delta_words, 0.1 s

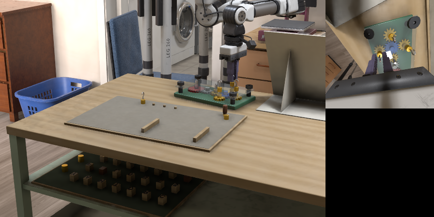R 246 524 1872, 0 100 0, -62 0 -79, 16. Base. Camera 604, 0 32 95, 100 1 0

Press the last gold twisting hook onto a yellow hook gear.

R up 5 tipaway 0 B500500500
